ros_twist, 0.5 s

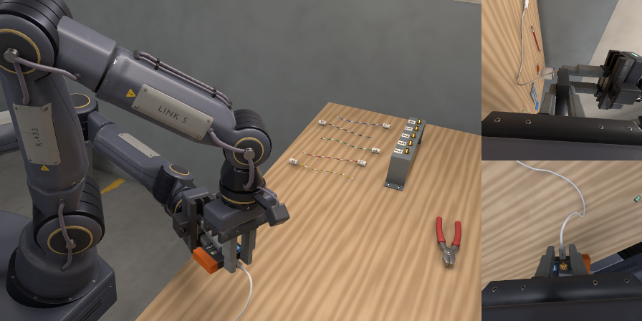R 139 -483 136, 0 0 -100, -91 42 -1, 24. L 156 -443 127, -59 -81 0, -1 0 100, 17. Camera -456 -742 689, 80 35 -49, 43 -90 5

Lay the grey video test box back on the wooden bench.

right_twist: {linear: {x: -0.009, y: 0.008, z: 0.003}, angular: {x: 0.00, y: -0.01, z: 0.00}}
right_gripper: {position: 0.088}
left_twist: {linear: {x: 0.000, y: 0.000, z: 0.000}, angular: {x: 0.00, y: 0.00, z: 0.00}}
left_gripper: {position: 0.000}
